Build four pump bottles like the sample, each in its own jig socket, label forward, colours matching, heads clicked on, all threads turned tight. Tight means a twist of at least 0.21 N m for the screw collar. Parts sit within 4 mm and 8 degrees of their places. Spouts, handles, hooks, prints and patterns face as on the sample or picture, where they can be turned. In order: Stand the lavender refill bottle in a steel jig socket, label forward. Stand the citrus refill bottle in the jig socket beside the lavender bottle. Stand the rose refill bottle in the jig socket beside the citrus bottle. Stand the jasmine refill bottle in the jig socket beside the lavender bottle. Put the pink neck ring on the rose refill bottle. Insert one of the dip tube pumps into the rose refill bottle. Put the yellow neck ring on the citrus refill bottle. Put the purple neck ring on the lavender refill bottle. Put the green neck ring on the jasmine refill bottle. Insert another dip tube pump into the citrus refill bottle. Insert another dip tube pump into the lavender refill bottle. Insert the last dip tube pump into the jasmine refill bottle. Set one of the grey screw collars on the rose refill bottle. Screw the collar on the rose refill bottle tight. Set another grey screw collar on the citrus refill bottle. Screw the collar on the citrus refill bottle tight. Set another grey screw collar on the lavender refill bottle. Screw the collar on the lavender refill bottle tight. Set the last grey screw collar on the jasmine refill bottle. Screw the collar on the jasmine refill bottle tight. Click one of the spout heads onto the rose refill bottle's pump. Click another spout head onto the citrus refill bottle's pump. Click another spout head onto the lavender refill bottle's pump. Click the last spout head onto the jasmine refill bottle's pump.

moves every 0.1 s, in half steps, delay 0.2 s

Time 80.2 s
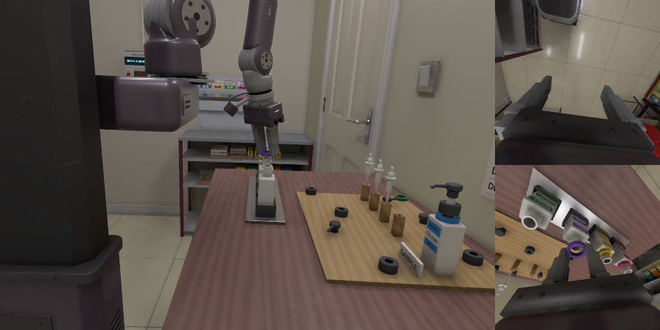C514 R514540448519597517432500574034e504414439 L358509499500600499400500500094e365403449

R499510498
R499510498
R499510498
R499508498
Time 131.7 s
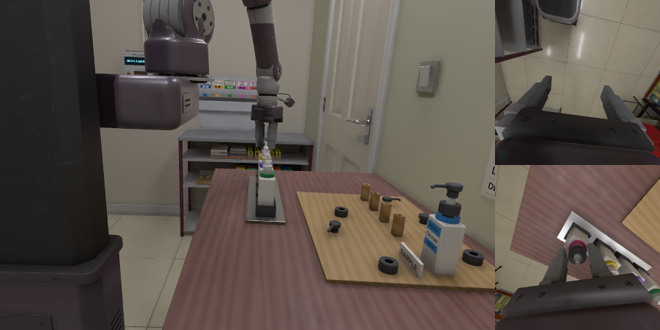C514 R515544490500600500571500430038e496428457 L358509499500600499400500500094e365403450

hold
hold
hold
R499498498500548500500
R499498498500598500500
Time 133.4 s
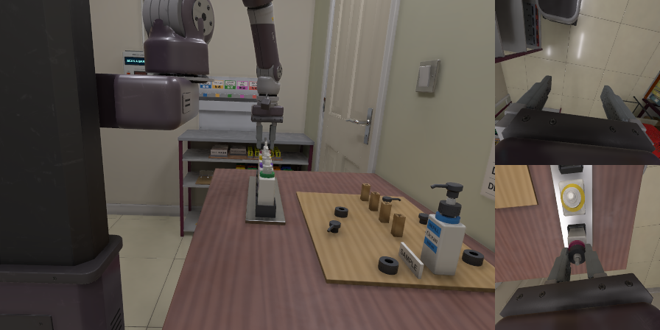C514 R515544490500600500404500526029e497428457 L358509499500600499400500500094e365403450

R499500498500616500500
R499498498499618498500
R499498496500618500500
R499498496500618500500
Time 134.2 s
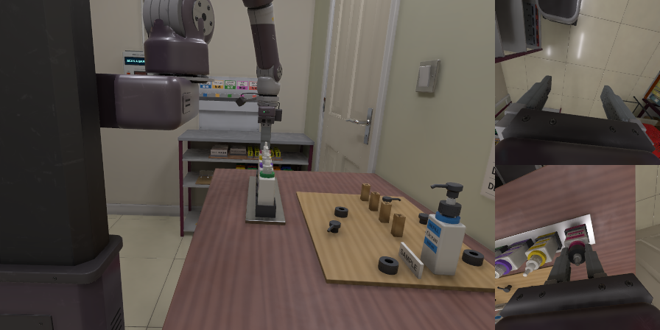C514 R515545490500600500544500590029e497428457 L358509499500600499400500500094e365403450

R499500498500618500500
R499498498500618500500
R499498498500618500500
R499498498500610500500
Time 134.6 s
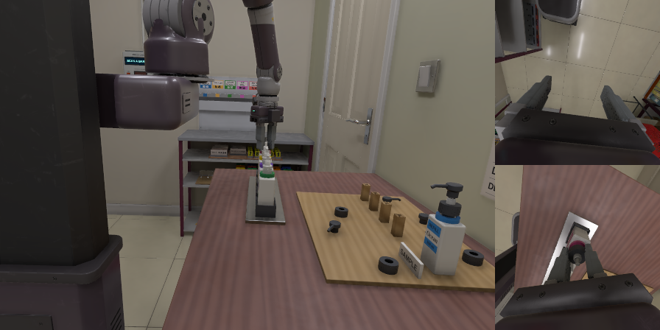C514 R515545490500600500594500534029e497428457 L358509499500600499400500500094e365403450

R499498498500582500500
R499498498500548500510
R499498498500522500500
hold
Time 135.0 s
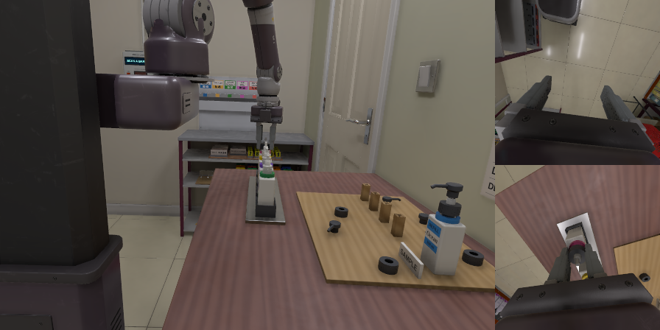C514 R515545490500600500596500472039e497428457 L358509499500600499400500500094e365403450

hold
R499498498500492500500
R499498498500452500500
R499498498500410500500
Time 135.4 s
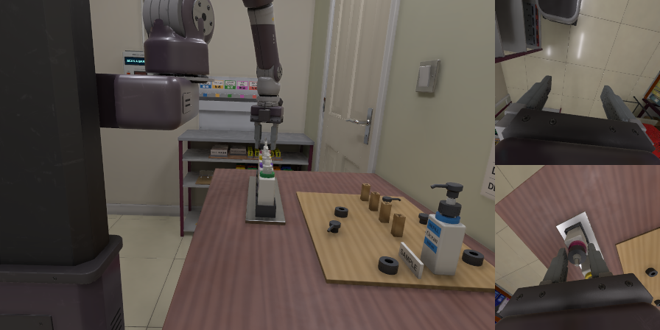C514 R515545490500600500596500473039e497428457 L358509499500600499400500500094e365403450

R499498498500388500500
R499498496502384499500
R499498496502386499500
R499498498500386500500
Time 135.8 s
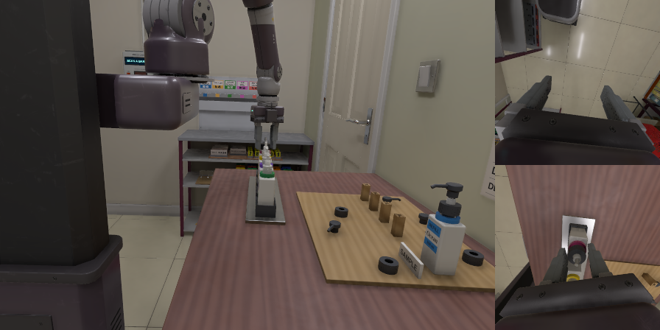C514 R515545490500600500583500555039e497428457 L358509499500600499400500500094e365403450

R499498498500384500500
R499498498500384500500
R499498498500386500500
R499498498500386500500
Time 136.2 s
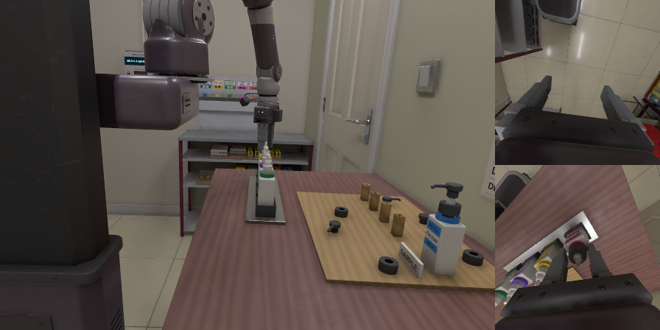C514 R515545490500600500522500597039e497428457 L358509499500600499400500500094e365403450

R499498498500386500500
R499498498500386500500
R499498498500386500500
R499498498500386500500
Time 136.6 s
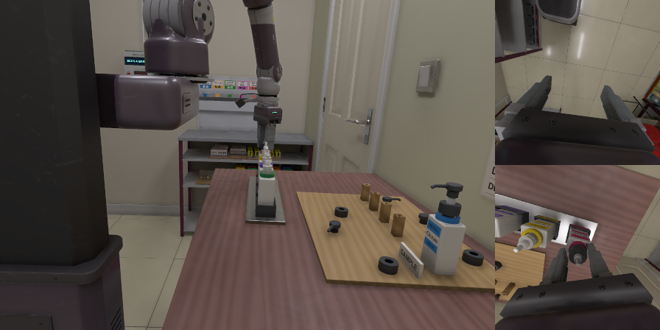C514 R515545490500600500441500581039e497428457 L358509499500600499400500500094e365403450

R499498498500386500500
R499498498500386500500
R499498498500386500500
R499498498502386499500
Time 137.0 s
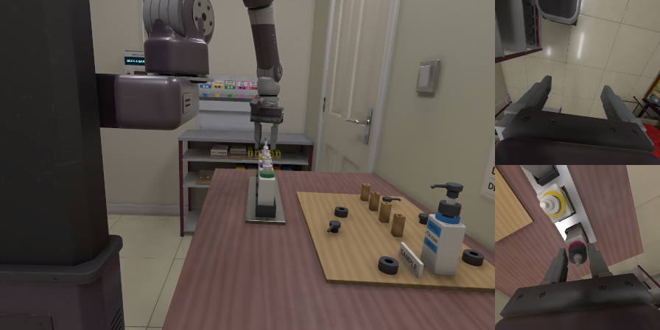C514 R515545490499600500400499498039e497428457 L358509499500600499400500500094e365403450

R499498498502386499500
R499498498499386498500
R499498498499384498500e495506498 Le501500502
R499498498500384500500
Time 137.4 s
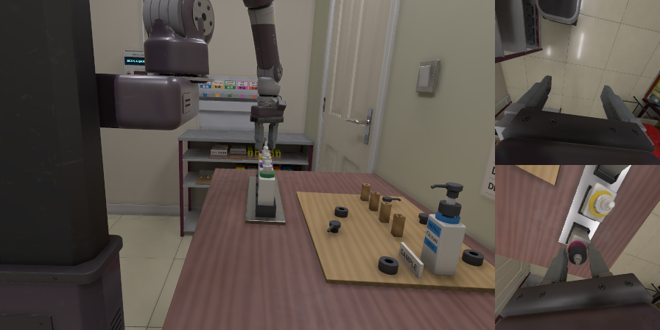C514 R515545490500600500428500430039e497428457 L358509499500600499400500500094e365403450

R499498496500386500500
R499500496500392500500
R499500498500420500500
R499498498500452500460
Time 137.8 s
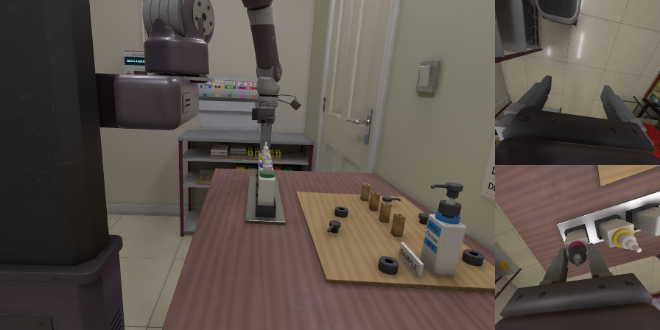C514 R515545490500600500513500401039e497429457 L358509499500600499400500500094e365403450

R499498498502478499500
hold
hold
R499498498500502500500
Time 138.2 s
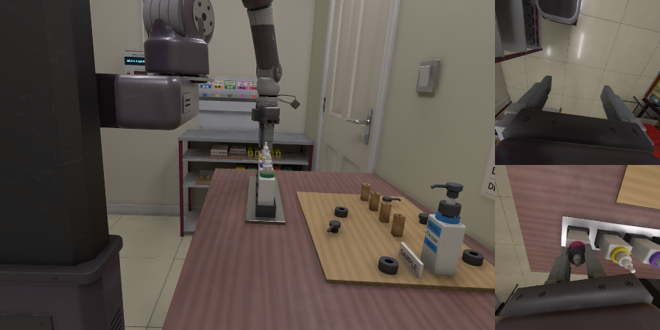C514 R515545490500600500527500404029e497429457 L358509499500600499400500500094e365403450

hold
hold
R499498498500540500500
R499498498500580500500
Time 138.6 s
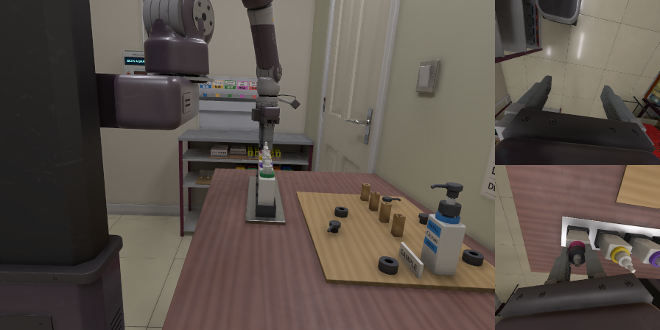C514 R515545490500600500527500404029e497429457 L358509499500600499400500500094e365403450

R499498498500594500500
R499498498500596500500
R499498498500598500500
R499498498500594500500
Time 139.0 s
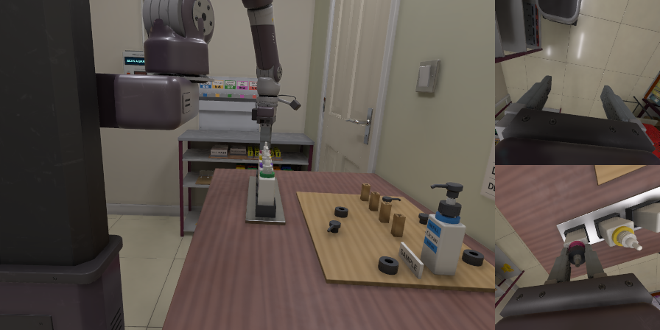C514 R515545490500600500454499411029e497429457 L358509499500600499400500500094e365403450

R499498498502594499500
R499498498502596499500
R499498498500598500500
R500498500500596500500
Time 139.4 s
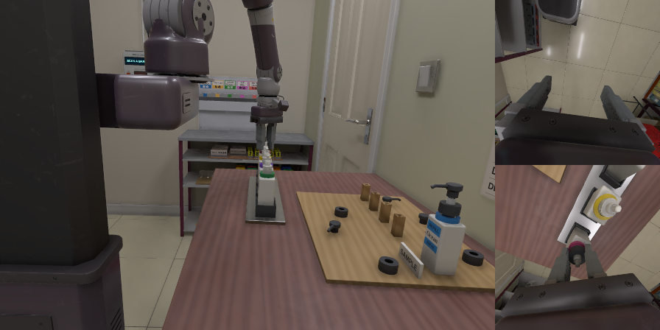C514 R515545490500600500407500463029e497429457 L358509499500600499400500500094e365403450

R500498500500594500500
R499498498500596500500
R501498497499596498500
R501498497499592498500
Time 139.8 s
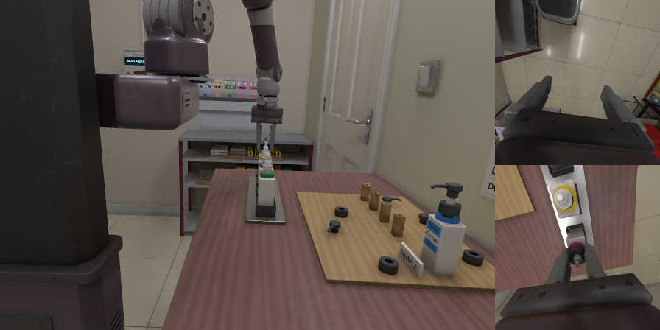C514 R515545490499600500406500533029e497429457 L358509499500600499400500500094e365403450

R499498498502580499500
R499498498502566499500
R501498497500556500500
R501498497500554500500
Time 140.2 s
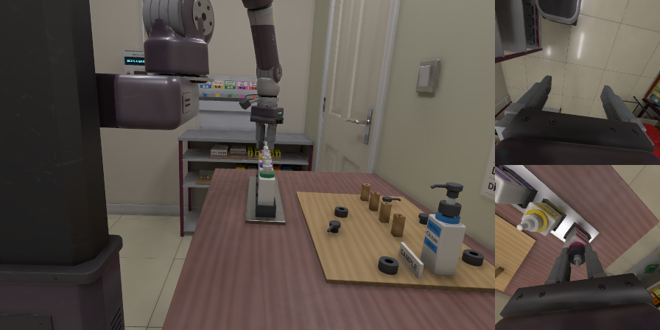C514 R514545490499600500438500579029e497429457 L358509499500600499400500500094e365403450

R499498498499556498500
R499498498499556498500
R499498498500556500500
R501498497500554500500
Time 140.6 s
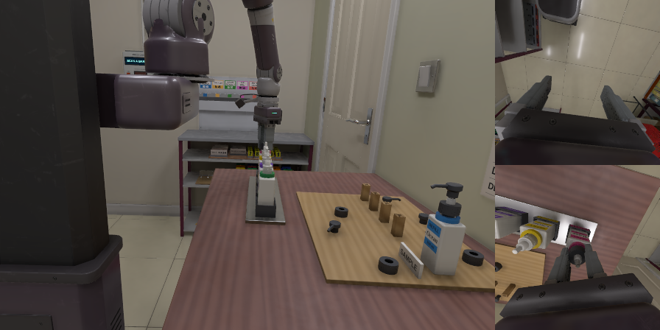C514 R515545490500600500470500596029e497429457 L358509499500600499400500500094e365403450

R501498497500554500500
R499498498500556500500
R499498498499556498500
R499498498499556498500
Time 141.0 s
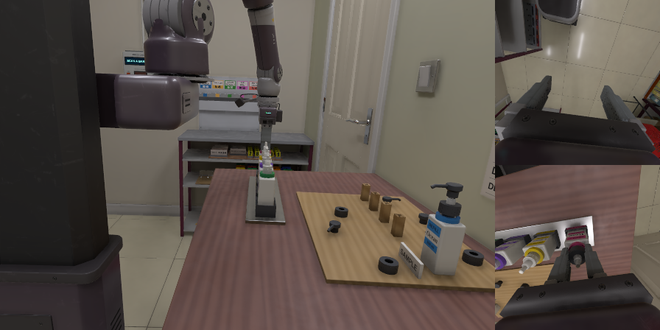C514 R515545490499600500517500599029e497429457 L358509499500600499400500500094e365403450

R501498497500556500500
R500498496500556500500
R499498496500554500500
R499498498499554498500
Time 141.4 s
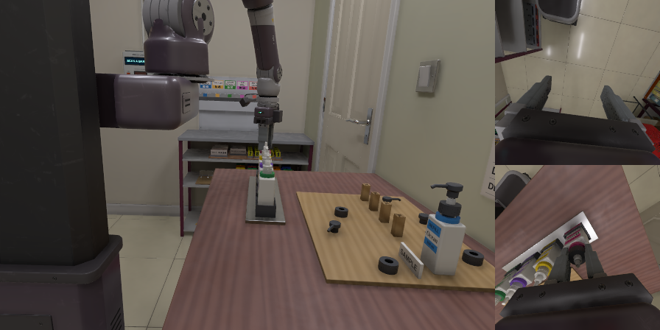C514 R515545490500600500556500583029e497429457 L358509499500600499400500500094e365403450

R499498498498556501500
R499498496500556500500
R499498496500558500500
R499498498500484500500
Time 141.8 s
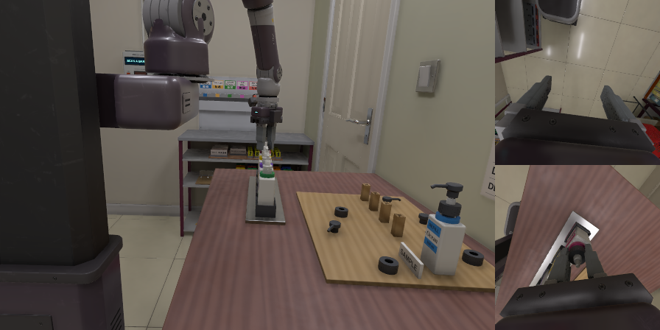C514 R515545490500600500581500559029e497429457 L358509499500600499400500500094e365403450

hold
hold
hold
hold
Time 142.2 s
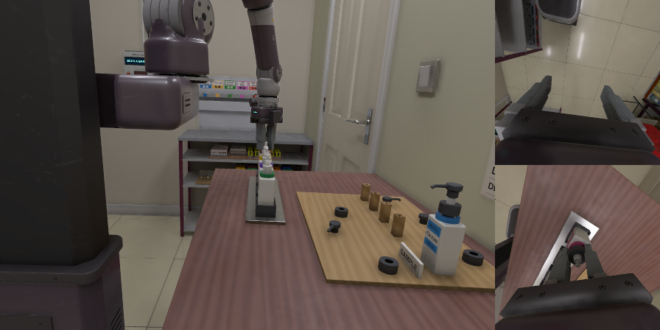C514 R515545490500600500577500563029e497429457 L358509499500600499400500500094e365403450

R499498498500498500515
hold
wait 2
R499490498
R499468498
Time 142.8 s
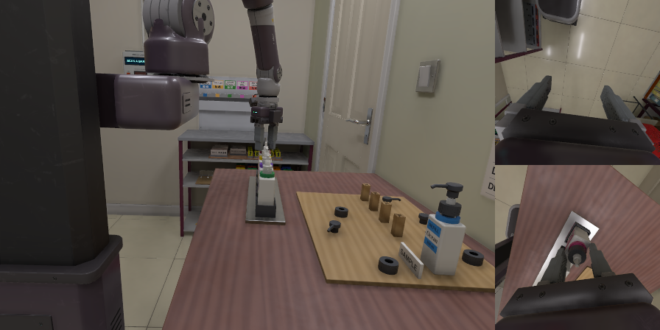C514 R515545490500600500577500564044e497429457 L358509499500600499400500500094e365403450

R507456491500492500500
R527466472500472500500
R553484450500450500500
R576502426500428500500
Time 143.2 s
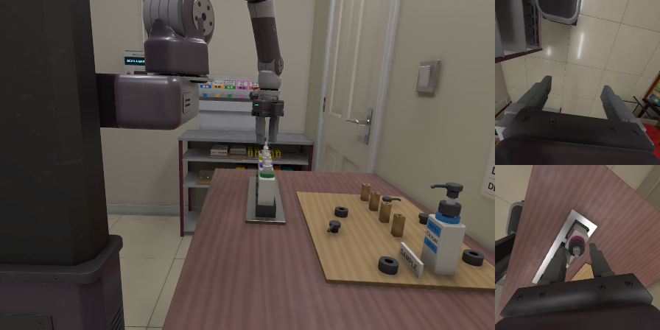C514 R517539488500600500570500571044e497424453 L358509499500600499400500500094e365403450

R589516410500412500500
R591522401500406500500
R585526395499406498500
R579530391499404498500
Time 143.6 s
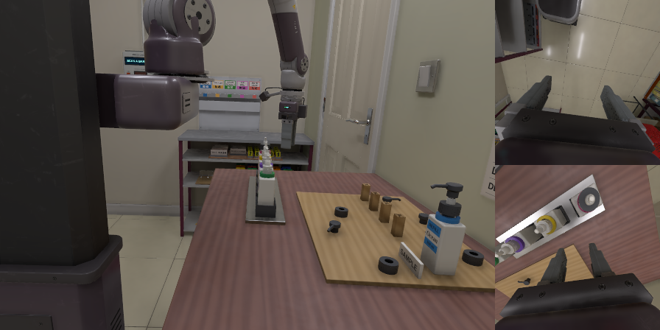C514 R535541471499600501517499598044e509425444 L358509499500600499400500500094e365403450

R569534388499406498500
R561538383499406496500
R552544384499408496500
R546548389499412498500
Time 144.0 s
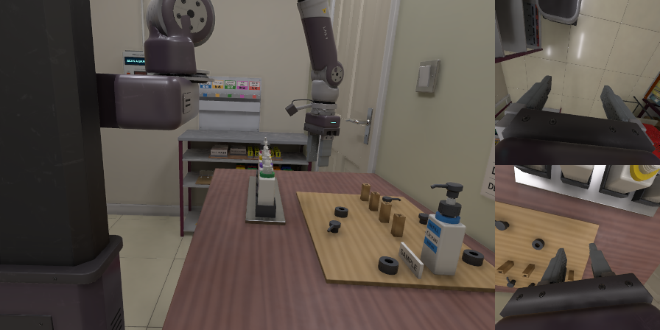C514 R553550444499600501441499581044e522430431 L358509499500600499400500500094e365403450

R535550406499422498500
R522546437499442496500
R510536466497464497500
R503516486497484499500
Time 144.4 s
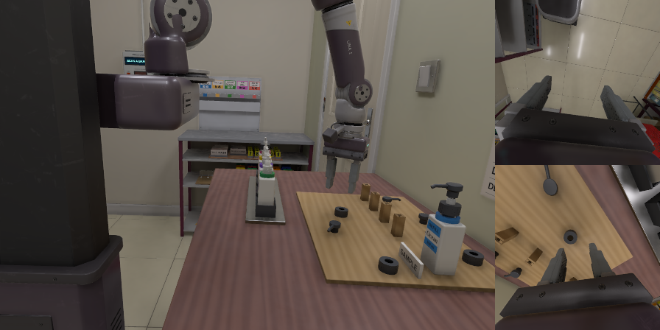C514 R560560428499600501409499543044e530439420 L358509499500600499400500500094e365403450

R499502496
R497498499499500498500
hold
hold
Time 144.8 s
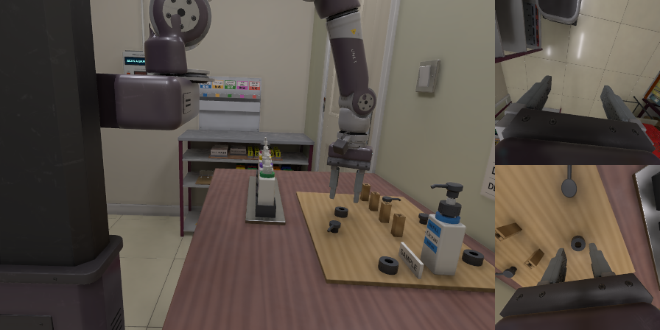C514 R560562427499600500408499539044e531441419 L358509499500600499400500500094e365403450

hold
hold
R498498501
hold
R497498499
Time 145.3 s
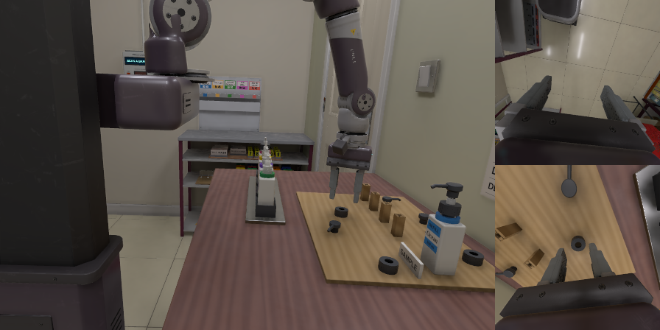C514 R560562427500600500408500539044e531441419 L358509499500600499400500500094e365403450

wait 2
R496510495
R493522494
R494530496500502500500
R497532497
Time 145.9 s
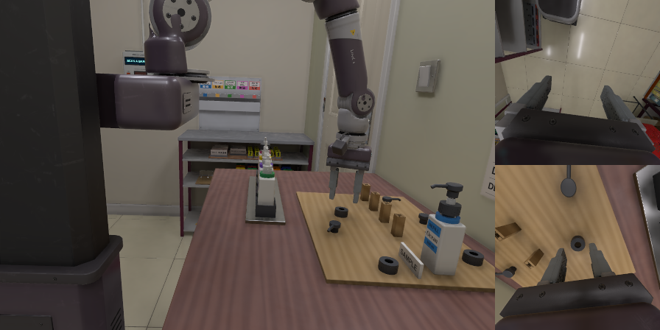C514 R559563427499600500408500539044e532443419 L358509499500600499400500500094e365403450

R497526499
R499518498
R499510498
R497506499
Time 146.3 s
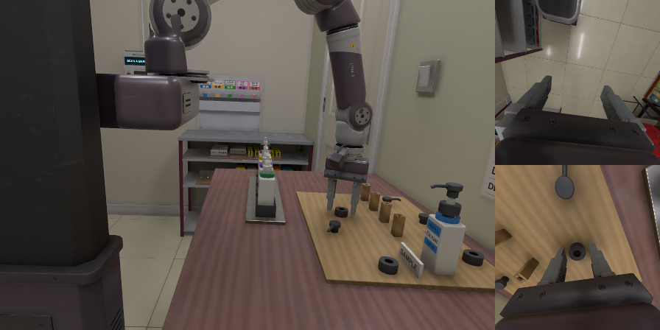C514 R559570426499600500408499540044e533448420 L358509499500600499400500500094e365403450

R497502499
hold
hold
R499496498500500500460
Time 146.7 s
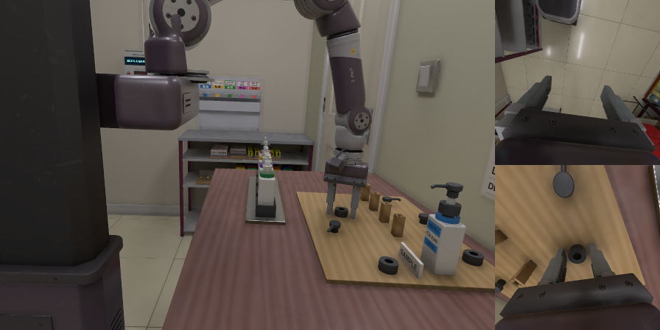C514 R559572426499600500408500540044e534449420 L358509499500600499400500500094e365403450

R499496498500500500460
R497498499502500499467
R497498499
hold
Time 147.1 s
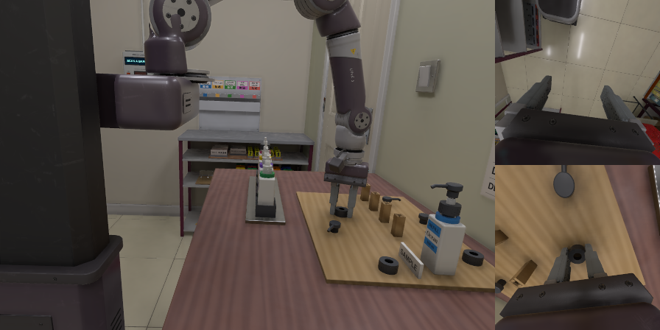C514 R559571426499600500408499540030e534449419 L358509499500600499400500500094e365403450

hold
R493480503500486500500
R484458513500468500500
R464440529500438500500
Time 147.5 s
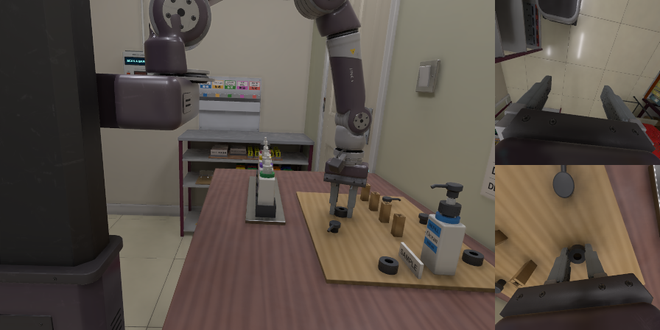C514 R559570427500600500407500536030e533448420 L358509499500600499400500500094e365403450

R449432544500410500500
R440430554500396500500
R435432558500390500500
R433434559499390503500
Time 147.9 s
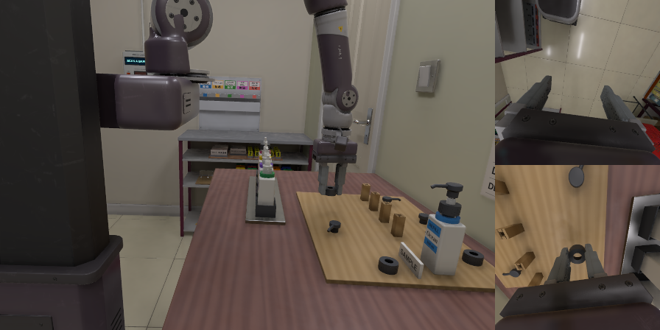C514 R548555437501600500406501467030e524434426 L358509499500600499400500500094e365403450

R434434561499390503500
R432436562501390502500
R430438563501390502500
R430440563501390502500
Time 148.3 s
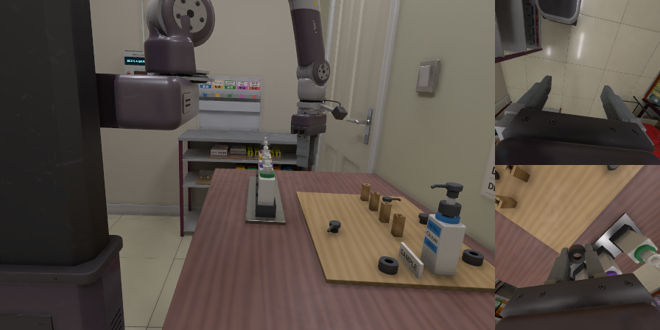C514 R535542449501600499451500413030e511421433 L358509499500600499400500500094e365403450

R430446563501392504500
R430454563501396504500
R437466558501408502500
R454488542501430502500
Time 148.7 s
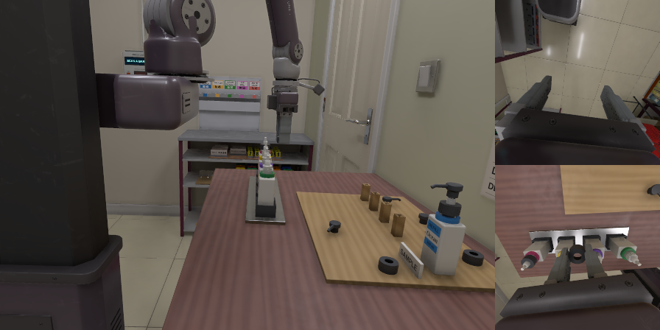C514 R521531462501600499529499404030e498413437 L358509499500600499400500500094e365403450

R471508525501452502500
R487510512501474502500
hold
hold
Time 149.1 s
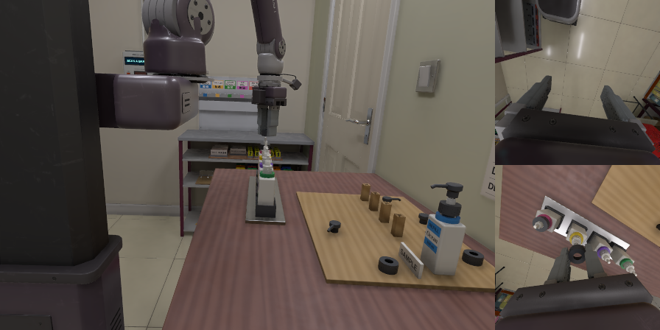C514 R514531469500600499563500422030e494413441 L358509499500600499400500500094e365403450

hold
R499516496
R499536498
R499540498
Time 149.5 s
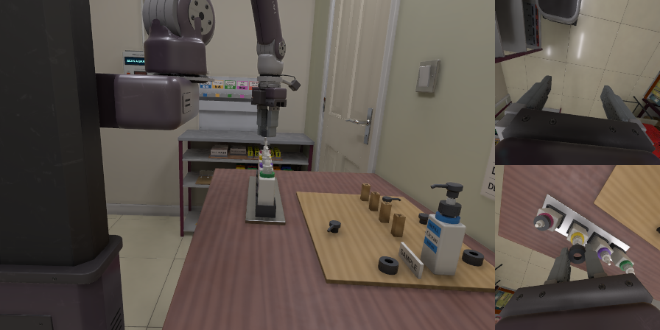C514 R514534468500600499563500422030e494414441 L358509499500600499400500500094e365403450

R499534498
R499524498
R499516496
R499510498
